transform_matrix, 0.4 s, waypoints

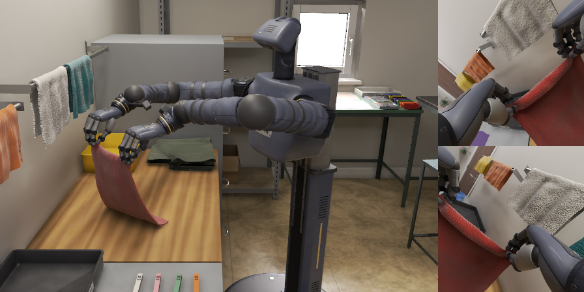R 682 -131 268, 40 19 -90, 82 37 44, 0, tips 15 43 122, 20 59 126, 4 56 125, -12 51 121, -27 53 109. L 621 59 268, 44 3 -90, -89 -6 -44, 0, tips 17 -43 122, 22 -59 126, 4 -57 126, -12 -51 122, -28 -53 109. Base. Camera 883 1256 731, -40 -85 -33, -91 42 1
right matrix: -0.416 0.815 0.403 0.682 0.909 0.372 0.187 -0.131 0.003 0.444 -0.896 0.268; gripper: 0.000; thumb: 0.015 0.043 0.122; index: 0.020 0.059 0.126; middle: 0.004 0.056 0.125; ring: -0.012 0.051 0.121; little: -0.027 0.053 0.109
left matrix: 0.069 -0.894 0.443 0.621 -0.998 -0.064 0.027 0.059 0.005 -0.443 -0.896 0.268; gripper: 0.000; thumb: 0.017 -0.043 0.122; index: 0.022 -0.059 0.126; middle: 0.004 -0.057 0.126; ring: -0.012 -0.051 0.122; little: -0.028 -0.053 0.109
base: 0.000 0.000 0.000

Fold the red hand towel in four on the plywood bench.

right matrix: -0.330 0.779 0.533 0.702 0.944 0.272 0.188 -0.109 0.001 0.565 -0.825 0.319; thumb: 0.018 0.064 0.112; index: 0.020 0.042 0.120; middle: 0.004 0.048 0.121
left matrix: -0.024 -0.829 0.559 0.666 -1.000 0.019 -0.015 0.087 0.002 -0.560 -0.829 0.318; thumb: 0.018 -0.064 0.112; index: 0.020 -0.042 0.120; middle: 0.005 -0.047 0.122
